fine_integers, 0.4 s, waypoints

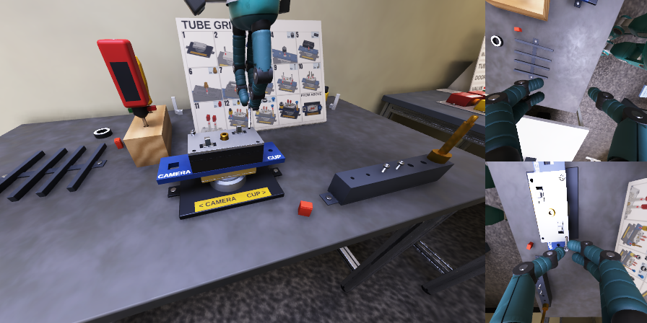R 467 -17 152, -2 -4 -100, 97 25 -2, 6, tips 0 -10 145, 12 10 145, -12 16 146. L 332 328 277, 0 -1 -100, -88 -47 0, 66, tips 0 42 142, 12 -41 143, -12 -41 142. Base. Head 0 38. Camera 195 0 233, 79 0 -61, 0 -100 0
46694,-1743,15177,19208,24699,-638,581,0,-989,14526,1152,974,14467,-1152,1631,14633,33190,32795,27723,26879,-16164,24,6551,0,4189,14176,1152,-4071,14253,-1151,-4073,14235,0,0,0,-16,6595

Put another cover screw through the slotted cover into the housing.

46600,-1772,15029,19255,24813,-590,243,0,-832,14445,1151,698,14359,-1151,1587,14636,33127,32748,27730,26845,-16287,-37,6505,0,4127,14106,1152,-4024,14251,-1152,-4131,14307,19,-19,2,-19,6591
